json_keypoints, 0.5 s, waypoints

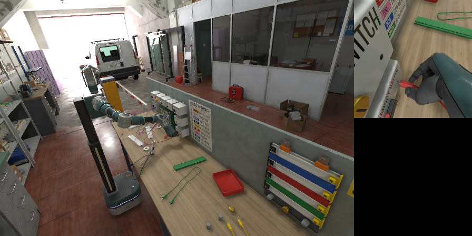R 581 -497 950, 56 13 -82, -7 -98 -20, 2, tips 15 35 124, 16 60 126, 7 45 64, -10 43 57, -22 42 52. Base. Camera 2 -1700 1763, 40 81 -44, 86 -49 -11
{"arm": {"points": [514.2, -512.7, 1048.6, 582.0, -486.0, 952.6, 580.5, -507.7, 948.0], "thumb": [14.6, 35.0, 124.5], "index": [16.2, 59.8, 125.6], "middle": [6.7, 44.8, 63.7], "ring": [-10.4, 42.7, 56.8], "little": [-22.3, 41.7, 51.7]}, "base": [0.0, 0.0, 0.000]}

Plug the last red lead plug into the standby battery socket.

{"arm": {"points": [517.4, -512.3, 1048.4, 585.2, -486.5, 952.3, 583.8, -506.5, 948.2], "thumb": [17.3, 48.8, 120.2], "index": [17.7, 46.1, 121.0], "middle": [6.6, 44.7, 63.1], "ring": [-10.4, 43.4, 56.0], "little": [-21.1, 40.8, 51.7]}, "base": [0.1, 0.0, 0.000]}
